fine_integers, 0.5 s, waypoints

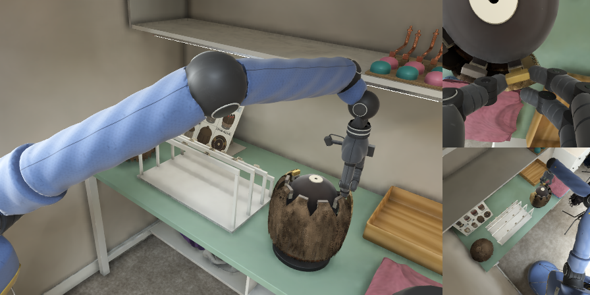R 414 -1095 278, 4 -7 -100, 92 -39 6, 19, tips 0 -22 176, 15 24 178, -15 16 176. Base. Camera -482 -799 850, 88 9 -47, 12 -99 5
41357,-109459,27783,25575,16919,-83,1938,0,-2185,17615,1517,2375,17773,-1517,1630,17599,0,0,0

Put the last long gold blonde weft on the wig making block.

41383,-109334,26804,25574,16925,-72,440,0,-1723,17383,1517,1598,17580,-1517,1616,17604,3,-1,0
